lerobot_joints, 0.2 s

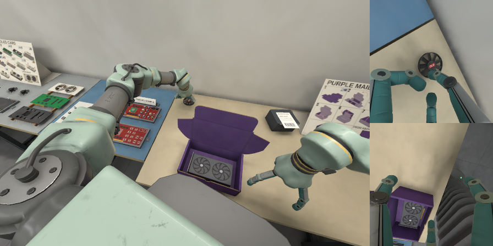R joints 83 38 -89 129 -133 111 56, 374 -139 159, 0 0 -100, -100 0 0, 142, tips 0 -82 146, 68 40 146, -68 39 147. L joints 82 37 -109 55 -119 51 33, 718 394 68, 48 14 -87, 84 22 50, 10, tips 0 0 147, 16 -10 109, -17 -9 108. Torso joints 448. Base. Head 31 49. Camera 94 41 640, 56 33 -76, 51 -86 0
{"right_j1.pos": 83.0, "right_j2.pos": 38.0, "right_j3.pos": -89.1, "right_j4.pos": 129.4, "right_j5.pos": -132.8, "right_j6.pos": 110.9, "right_j7.pos": 55.5, "right_grip.pos": 100, "right_thumb_x.pos": 0.0, "right_thumb_y.pos": -81.9, "right_thumb_z.pos": 146.3, "right_index_x.pos": 67.6, "right_index_y.pos": 39.8, "right_index_z.pos": 146.4, "right_middle_x.pos": -67.8, "right_middle_y.pos": 39.0, "right_middle_z.pos": 146.9, "left_j1.pos": 82.0, "left_j2.pos": 36.8, "left_j3.pos": -108.7, "left_j4.pos": 55.4, "left_j5.pos": -119.0, "left_j6.pos": 51.1, "left_j7.pos": 33.3, "left_grip.pos": 7, "left_thumb_x.pos": 0.0, "left_thumb_y.pos": -0.2, "left_thumb_z.pos": 146.7, "left_index_x.pos": 16.4, "left_index_y.pos": -9.8, "left_index_z.pos": 108.6, "left_middle_x.pos": -16.7, "left_middle_y.pos": -9.4, "left_middle_z.pos": 108.1, "t1.pos": 448.2, "forward.pos": 0.0, "left.pos": 0.0, "turn_left.pos": 0.0, "pan.pos": 30.6, "tilt.pos": 49.1}

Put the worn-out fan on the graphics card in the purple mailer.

{"right_j1.pos": 83.0, "right_j2.pos": 38.0, "right_j3.pos": -89.0, "right_j4.pos": 129.5, "right_j5.pos": -132.8, "right_j6.pos": 110.9, "right_j7.pos": 55.6, "right_grip.pos": 100, "right_thumb_x.pos": 0.0, "right_thumb_y.pos": -82.0, "right_thumb_z.pos": 146.3, "right_index_x.pos": 67.6, "right_index_y.pos": 39.6, "right_index_z.pos": 146.5, "right_middle_x.pos": -67.9, "right_middle_y.pos": 39.1, "right_middle_z.pos": 146.9, "left_j1.pos": 79.3, "left_j2.pos": 31.9, "left_j3.pos": -106.0, "left_j4.pos": 44.5, "left_j5.pos": -115.2, "left_j6.pos": 48.0, "left_j7.pos": 28.4, "left_grip.pos": 7, "left_thumb_x.pos": 0.0, "left_thumb_y.pos": -0.3, "left_thumb_z.pos": 146.3, "left_index_x.pos": 16.3, "left_index_y.pos": -9.4, "left_index_z.pos": 109.3, "left_middle_x.pos": -16.7, "left_middle_y.pos": -10.0, "left_middle_z.pos": 108.4, "t1.pos": 448.2, "forward.pos": -0.1, "left.pos": 0.0, "turn_left.pos": 0.0, "pan.pos": 30.6, "tilt.pos": 49.1}
